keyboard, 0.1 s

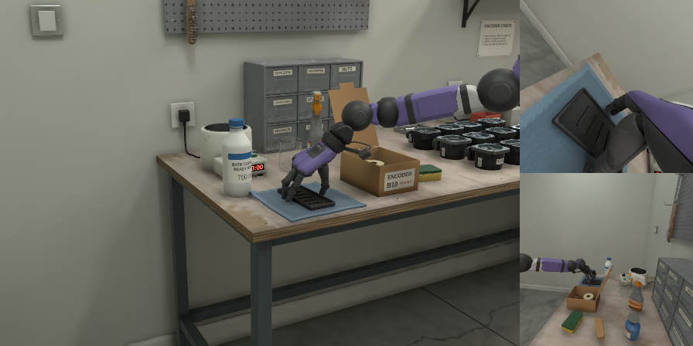R 113 442 1297, -14 95 27, -90 0 -44, 91, tips 15 -5 122, 24 100 120, 6 101 123, -8 30 73, -18 31 65. Base. Camera 1262, 0 29 96, 100 0 0

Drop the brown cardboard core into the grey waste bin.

> a1 r4 z2 thumb 0 1 0
